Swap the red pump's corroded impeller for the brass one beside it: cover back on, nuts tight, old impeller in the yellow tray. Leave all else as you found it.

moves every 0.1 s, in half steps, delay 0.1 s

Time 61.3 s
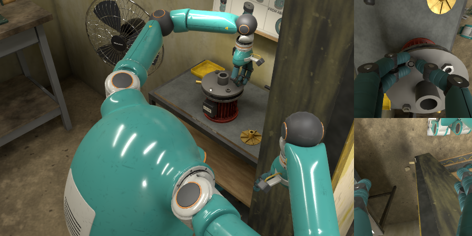C541 R554681379500600499447501584126t500425646i512574647m488574647e548659314 L552711541500600500448500414006t500512645i512488646m488489646e480659559

L504498499502384500500t500487495m500511496
L504500499502384500500t500487494i500510496
L504500501500384500500
L504500503500384500500e501486496
L504500503502384500500
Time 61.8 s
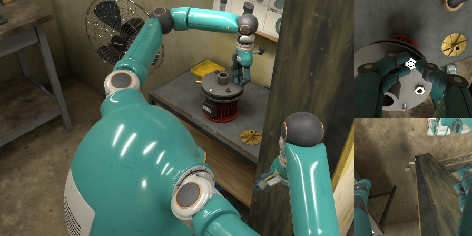C541 R553681379500600499447501584126t500425646i512574647m488574647e548659314 L553711541500600499553500415006t500512645i512488646m488489646e481656558

L504500503502384500500
L503500505500384500500
L501500504500384500500
L501500504502384500500e499486496
L501500504502384500500
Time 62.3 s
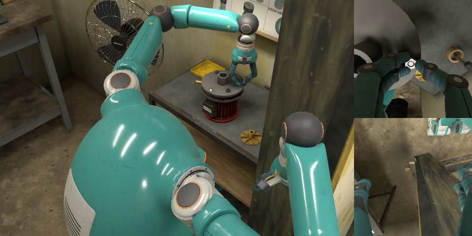C541 R554681379500600499447501585126t500425646i512574647m488574647e548659314 L553711541500600499600500507006t500512644i512488646m488489646e481654557

L499500504502384500500
L499500506502384500500
L497500504502384500500e499486496
L497500504500384500500
L497500504500384500500
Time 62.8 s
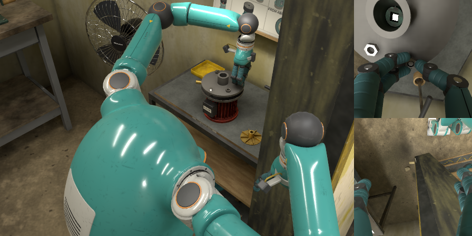C541 R554681379500600499447501584126t500425646i512574647m488574647e548658314 L553711542500600500540500592006t500511644i512488646m488489646e480651557

L496500501502384500500e497484495
L496500501502382500500t500491496i500508497m500509496
L496500501500384500500t500497499i500503499m500503499
L496500499500392500500t500501500i500499500m500499500
L498500500500432500500t500502500i500498500m500498500
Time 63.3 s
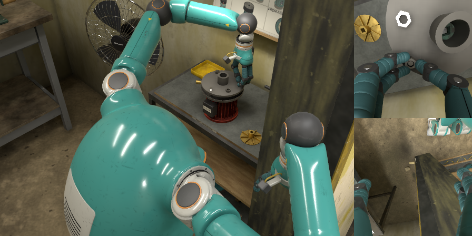C541 R554681379500600499447501584126t500425646i512574647m488574647e548658314 L552711542500600500439501579008t500512645i512486647m488488647e479647556

L500500500500476500500t500503500i500497500m500497500
Lt500504500i500496500m500496500
Lt500503500
hold
L500500500500508500500
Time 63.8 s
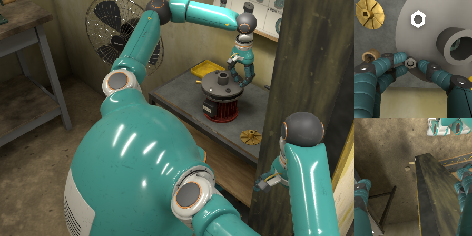C541 R554681379500600499447501584126t500425646i512574647m488574647e548658314 L552711542500600500431501572017t500517645i512482647m488484647e479647556

L502494500500548500500e502496498
L502486500500592500500t500501500m500498500
L506486499500612500500
L510492500500616502500t500502501
L510494500500616500500
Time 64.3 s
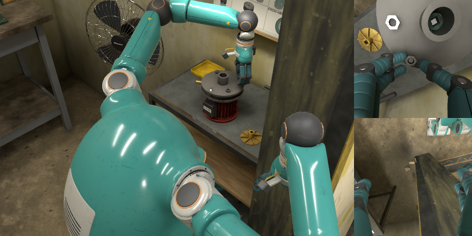C541 R553681379500600499447501584126t500425646i512574647m488574647e548658314 L553709542500600500503500600019t500518645i512482647m488482647e480649556

L504498499498616500500e504510503
L502500498498616500500
L503500496500616500500
L503500496500616500500
L501500496500616500500e502508502
